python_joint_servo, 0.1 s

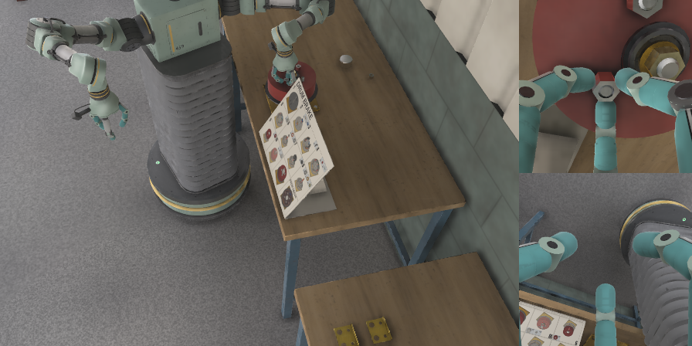R joints 153 53 -145 90 -94 112 5, 443 -429 323, 1 1 -100, -93 36 0, 50, tips 0 -33 147, 28 16 147, -28 17 146. L joints 94 57 -87 128 -128 128 151, 371 281 146, -6 13 -99, -56 82 14, 20, tips 0 17 147, 16 -9 147, -16 -9 146. Torso joints 336. Base. Camera 1621 -579 1518, -52 31 -80, 51 86 0
right.servo_j([2.667, 0.933, -2.527, 1.566, -1.649, 1.954, 0.082])
right.gripper.move(0.050)
right.move_thumb(0.000, -0.033, 0.147)
right.move_index(0.028, 0.016, 0.147)
right.move_middle(-0.028, 0.017, 0.146)
left.servo_j([1.647, 0.989, -1.512, 2.230, -2.240, 2.225, 2.627])
left.gripper.move(0.020)
left.move_thumb(0.000, 0.017, 0.147)
left.move_index(0.016, -0.009, 0.147)
left.move_middle(-0.016, -0.009, 0.146)
torso.move(0.336)
base.move(0.000, 0.000, 0.000)

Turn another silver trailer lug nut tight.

right.move_thumb(0.000, -0.034, 0.147)
right.move_index(0.029, 0.016, 0.147)
right.move_middle(-0.028, 0.017, 0.147)
left.servo_j([1.654, 0.989, -1.522, 2.231, -2.237, 2.220, 2.583])
left.gripper.move(0.002)
left.move_thumb(0.000, 0.015, 0.147)
left.move_index(0.013, -0.008, 0.147)
left.move_middle(-0.012, -0.007, 0.146)
